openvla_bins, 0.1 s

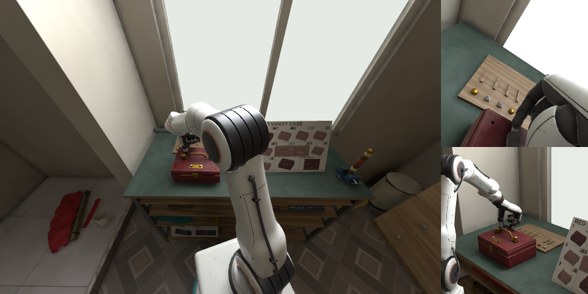R -194 13 886, -2 77 64, 10 -64 77, 0, tips 24 51 154, 26 81 156, 9 64 90, -14 61 80, -31 59 73. Base. Camera 709, 0 -74 -67

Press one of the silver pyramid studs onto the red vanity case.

128 128 129 128 128 128 0 128 128 128 128 128 128 128 128 128 128 128 128 128 128 128 128 128 128
